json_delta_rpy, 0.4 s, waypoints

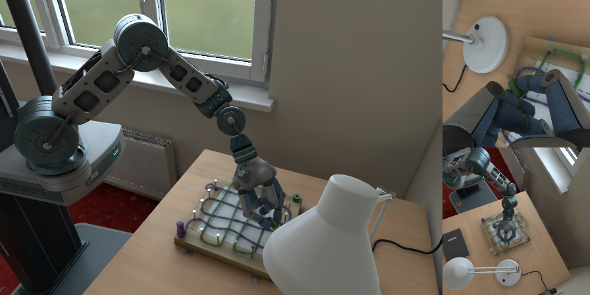R 661 -18 91, 49 -41 -77, -59 49 -64, 0, tips 0 21 128, 16 0 157, 0 -19 96, -15 0 156. Base. Camera 670 -543 665, -21 79 -57, 97 25 0

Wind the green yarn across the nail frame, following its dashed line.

{"arm": {"position": {"x": -6.5, "y": 61.0, "z": 0.3}, "rotation": {"roll": 0.2, "pitch": 0.0, "yaw": 7.1}, "thumb": {"thumb_x": 0.0, "thumb_y": 7.4, "thumb_z": -7.5}, "index": {"index_x": -13.0, "index_y": 1.0, "index_z": -6.9}, "middle": {"middle_x": 0.0, "middle_y": -5.0, "middle_z": 0.5}, "ring": {"ring_x": 13.5, "ring_y": 0.0, "ring_z": -7.1}}, "base": {"forward": 0.2, "left": 0.0, "turn_left": 0.0}}
